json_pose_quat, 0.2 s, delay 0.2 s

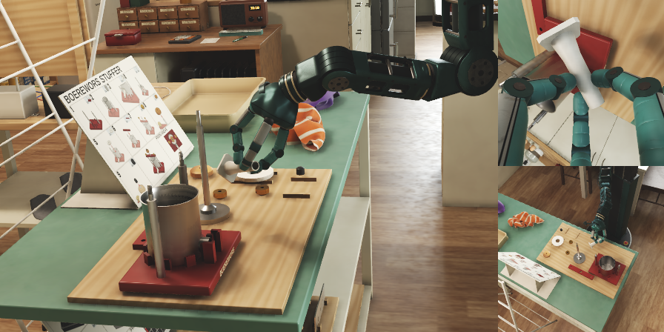R 405 235 169, 40 38 -83, -92 17 -36, 18, tips 0 -15 150, 18 11 152, -13 8 151. Base. Camera -261 1348 629, 48 -81 -34, -87 -48 -8
{"arm": {"position": [0.405, 0.235, 0.169], "rotation": [0.288, -0.646, 0.707, 0.008], "gripper": 0.018, "thumb": [0.000, -0.015, 0.150], "index": [0.018, 0.011, 0.152], "middle": [-0.013, 0.008, 0.151]}, "base": [0.000, 0.000, 0.000]}

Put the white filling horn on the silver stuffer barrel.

{"arm": {"position": [0.375, 0.293, 0.187], "rotation": [0.200, -0.797, 0.561, -0.104], "gripper": 0.003, "thumb": [0.001, -0.013, 0.149], "index": [0.003, 0.002, 0.144], "middle": [-0.005, 0.010, 0.148]}}
